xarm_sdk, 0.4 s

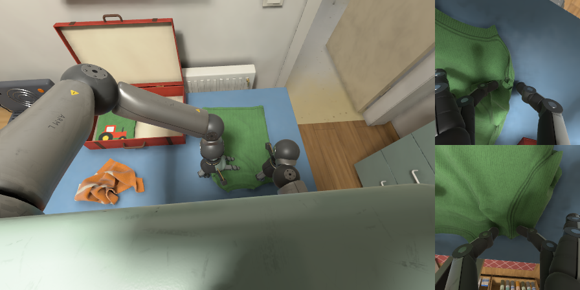R 327 -232 26, -4 0 -100, 20 -98 -1, 30, tips 0 -25 145, 23 98 133, 0 23 147, -23 100 131. L 362 -9 28, -4 1 -100, -31 95 2, 31, tips 0 25 145, 23 -100 131, 0 -24 146, -23 -98 134. Base. Head -5 64. Camera 115 -6 795, 44 -4 -90, -8 -100 0
right.set_servo_cartesian([326.7, -231.9, 25.7, -179.6, 2.1, 11.5])
right.set_gripper_position(205)
right.move_thumb(0.0, -24.7, 145.0)
right.move_index(23.0, 98.2, 133.1)
right.move_middle(0.0, 23.4, 146.7)
right.move_ring(-23.0, 100.1, 131.4)
left.set_servo_cartesian([362.0, -8.9, 27.8, 179.0, -1.9, -162.2])
left.set_gripper_position(207)
left.move_thumb(0.0, 24.6, 144.9)
left.move_index(23.0, -100.2, 131.2)
left.move_middle(0.0, -23.8, 146.4)
left.move_ring(-23.0, -97.6, 133.6)
base.move(0.0, 0.0, 0.0)
head.move(-4.7, 63.9)

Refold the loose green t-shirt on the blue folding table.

right.set_servo_cartesian([326.8, -232.0, 25.7, -179.6, 2.1, 11.5])
right.set_gripper_position(233)
right.move_thumb(0.0, -27.6, 145.1)
right.move_index(23.0, 104.0, 128.5)
right.move_middle(0.0, 25.3, 146.3)
right.move_ring(-23.0, 102.8, 128.8)
left.set_servo_cartesian([362.0, -9.1, 27.8, 179.0, -1.9, -162.2])
left.set_gripper_position(237)
left.move_thumb(0.0, 27.3, 145.1)
left.move_index(23.0, -102.5, 129.3)
left.move_middle(0.0, -25.9, 146.5)
left.move_ring(-23.0, -103.3, 128.3)
base.move(0.0, 0.1, 0.0)
